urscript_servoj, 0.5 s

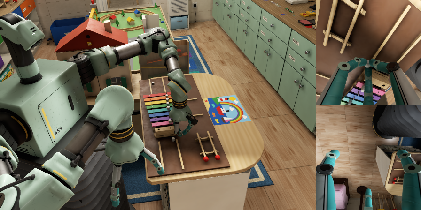R joints 104 35 -77 111 -120 133 120, 428 -149 298, 0 0 -100, 0 100 0, 142, tips 0 -82 147, 71 41 147, -71 41 147. L joints 99 57 -115 117 -119 85 -59, 429 295 69, 0 0 -100, -7 -100 0, 8, tips 0 11 146, 11 -6 145, -11 -6 146. Torso joints 334. Base. Camera 701 -541 863, -33 74 -59, 93 35 -7
servoj([1.8122, 0.6187, -1.3450, 1.9338, -2.1028, 2.3192, 2.0971]) # right
rq_move(0) # right
set_thumb([0.000, -0.082, 0.147]) # right
set_index([0.071, 0.041, 0.147]) # right
set_middle([-0.071, 0.041, 0.147]) # right
servoj([1.7229, 0.9868, -2.0076, 2.0354, -2.0778, 1.4894, -1.0265]) # left
rq_move(240) # left
set_thumb([0.000, 0.011, 0.146]) # left
set_index([0.011, -0.006, 0.145]) # left
set_middle([-0.011, -0.006, 0.146]) # left
set_torso([0.334])
set_base([0.000, 0.000, 0.0000])

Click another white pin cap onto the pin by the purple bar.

servoj([1.8120, 0.6187, -1.3460, 1.9318, -2.1033, 2.3186, 2.0954]) # right
servoj([1.8967, 1.3470, -2.0905, 2.2091, -2.1273, 1.6343, -1.3678]) # left
rq_move(255) # left
set_thumb([0.000, -0.002, 0.139]) # left
set_index([-0.005, 0.003, 0.136]) # left
set_middle([0.005, 0.003, 0.135]) # left
set_base([0.000, 0.000, 0.0001])
